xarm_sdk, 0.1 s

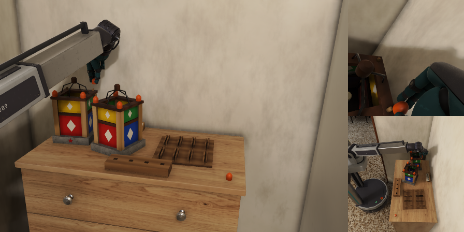R 789 -240 1187, 1 -1 -100, 82 58 0, 12, tips 15 33 121, 23 61 123, 7 60 123, -8 29 65, -17 31 57. Base. Camera -540 -489 1492, 94 -6 -33, -5 -100 3
arm.set_servo_cartesian([789.2, -240.1, 1187.2, -180.0, 0.7, 125.4])
arm.set_gripper_position(114)
arm.move_thumb(14.9, 33.3, 121.5)
arm.move_index(23.4, 61.4, 122.6)
arm.move_middle(6.6, 60.1, 122.9)
arm.move_ring(-7.9, 29.1, 64.6)
arm.move_little(-17.3, 30.5, 57.4)
base.move(0.0, 0.0, 0.0)

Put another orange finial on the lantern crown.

arm.set_servo_cartesian([791.6, -232.3, 1173.7, -180.3, 0.4, 125.9])
arm.set_gripper_position(0)
arm.move_thumb(15.9, 41.4, 119.4)
arm.move_index(22.9, 56.3, 121.6)
arm.move_middle(6.5, 56.2, 121.7)
arm.move_ring(-8.1, 29.1, 63.1)
arm.move_little(-16.4, 30.6, 57.8)
